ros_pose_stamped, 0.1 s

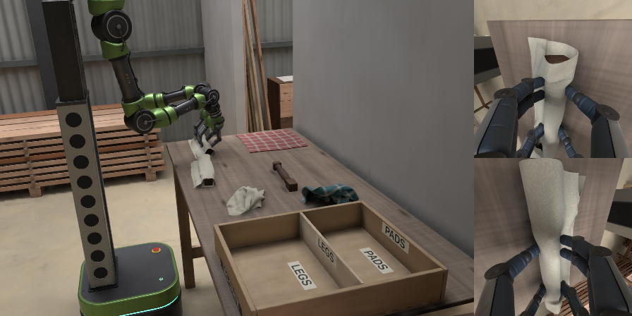R 433 -44 36, -40 10 -91, -91 -4 40, 29, tips 0 -28 145, 12 18 147, -12 17 147. L 435 68 34, -41 -10 -91, 91 -4 -40, 28, tips 0 26 146, 12 -19 148, -12 -19 147. Base. Camera 104 -1969 685, 23 91 -35, 97 -26 -4
right_pose: {position: {x: 0.4332, y: -0.0445, z: 0.0359}, orientation: {x: 0.697, y: -0.685, z: -0.182, w: 0.110}}
right_gripper: {position: 0.0286}
right_thumb: {thumb_x: 0.0000, thumb_y: -0.0278, thumb_z: 0.1453}
right_index: {index_x: 0.0115, index_y: 0.0184, index_z: 0.1474}
right_middle: {middle_x: -0.0115, middle_y: 0.0174, middle_z: 0.1467}
left_pose: {position: {x: 0.4353, y: 0.0685, z: 0.0342}, orientation: {x: -0.696, y: -0.685, z: 0.183, w: 0.109}}
left_gripper: {position: 0.0278}
left_thumb: {thumb_x: 0.0000, thumb_y: 0.0261, thumb_z: 0.1457}
left_index: {index_x: 0.0115, index_y: -0.0190, index_z: 0.1479}
left_middle: {middle_x: -0.0115, middle_y: -0.0185, middle_z: 0.1468}
base: {forward: 0.0000, left: 0.0000, turn_left: 0.000}

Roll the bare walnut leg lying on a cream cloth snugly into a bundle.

right_pose: {position: {x: 0.4388, y: -0.0447, z: 0.0360}, orientation: {x: 0.689, y: -0.665, z: -0.238, w: 0.165}}
right_gripper: {position: 0.0140}
right_thumb: {thumb_x: 0.0000, thumb_y: -0.0124, thumb_z: 0.1408}
right_index: {index_x: 0.0115, index_y: 0.0045, index_z: 0.1425}
right_middle: {middle_x: -0.0115, middle_y: 0.0062, middle_z: 0.1423}
left_pose: {position: {x: 0.4410, y: 0.0684, z: 0.0354}, orientation: {x: -0.686, y: -0.668, z: 0.238, w: 0.165}}
left_gripper: {position: 0.0131}
left_thumb: {thumb_x: 0.0000, thumb_y: 0.0098, thumb_z: 0.1403}
left_index: {index_x: 0.0115, index_y: -0.0042, index_z: 0.1422}
left_middle: {middle_x: -0.0115, middle_y: -0.0073, middle_z: 0.1430}
base: {forward: -0.0001, left: -0.0001, turn_left: 0.000}
